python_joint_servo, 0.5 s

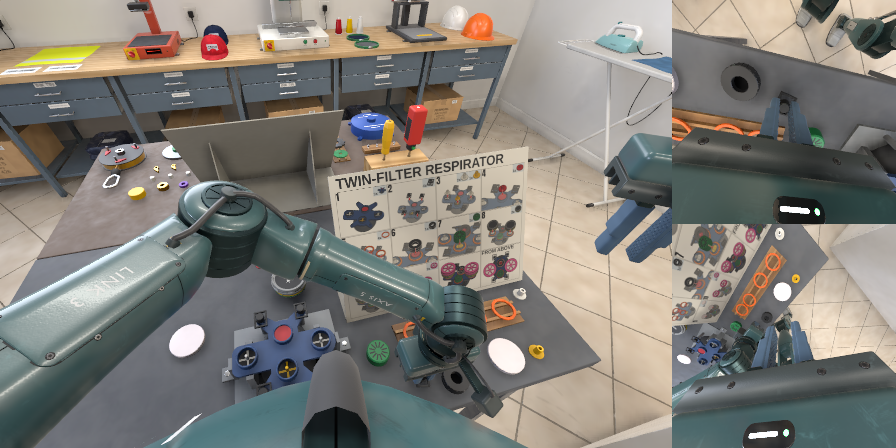R joints 119 79 -99 125 -74 103 -111, 332 -331 317, 0 0 -100, -38 -92 0, 21. L joints 77 -16 -113 83 -101 69 117, 290 -152 26, 1 0 -100, -24 97 0, 14. Torso joints 500. Base. Head 0 45. Camera 111 0 571, 71 0 -70, 0 -100 0
right.servo_j([2.083, 1.380, -1.724, 2.176, -1.291, 1.803, -1.929])
right.gripper.move(0.021)
left.servo_j([1.349, -0.282, -1.977, 1.446, -1.759, 1.209, 2.046])
left.gripper.move(0.014)
torso.move(0.500)
base.move(0.000, 0.000, 0.000)
head.move(0.000, 0.780)

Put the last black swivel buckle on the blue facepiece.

left.servo_j([1.504, 0.022, -1.926, 1.911, -1.763, 1.263, 2.285])
left.gripper.move(0.009)
